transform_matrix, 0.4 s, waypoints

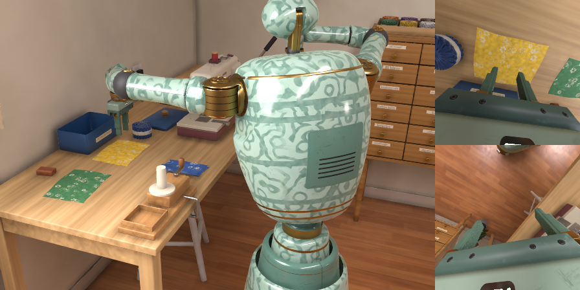R 463 -227 229, 0 0 -100, 1 100 0, 110. L 624 412 95, -1 1 -100, -73 68 1, 41. Base. Camera -1081 774 804, 83 -37 -41, -41 -91 0
right matrix: -1.000 0.007 -0.001 0.463 0.007 1.000 0.004 -0.227 0.001 0.004 -1.000 0.229; gripper: 0.110
left matrix: -0.680 -0.733 -0.006 0.624 -0.734 0.680 0.007 0.412 -0.001 0.010 -1.000 0.095; gripper: 0.041
base: 0.000 0.000 0.000

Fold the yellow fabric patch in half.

right matrix: -1.000 0.007 -0.001 0.464 0.007 1.000 0.004 -0.227 0.001 0.004 -1.000 0.228
left matrix: -0.635 -0.773 0.001 0.630 -0.773 0.635 0.003 0.417 -0.004 0.001 -1.000 0.014
